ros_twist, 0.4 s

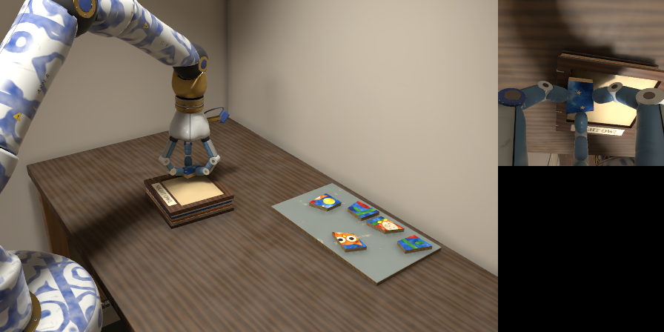R 527 269 52, -5 1 -100, -44 -90 2, 34, tips 0 -27 133, 21 12 132, -20 12 132. Base. Camera 67 -632 596, 50 73 -46, 83 -56 1

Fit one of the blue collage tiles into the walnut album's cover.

twist: {linear: {x: 0.004, y: -0.004, z: -0.035}, angular: {x: -0.01, y: 0.01, z: -0.01}}
gripper: {position: 0.019}
thumb: {thumb_x: 0.000, thumb_y: 0.000, thumb_z: 0.000}
index: {index_x: 0.000, index_y: 0.000, index_z: 0.000}
middle: {middle_x: 0.000, middle_y: 0.000, middle_z: 0.000}
cmd_vel: {linear: {x: 0.000, y: 0.000}, angular: {z: 0.000}}
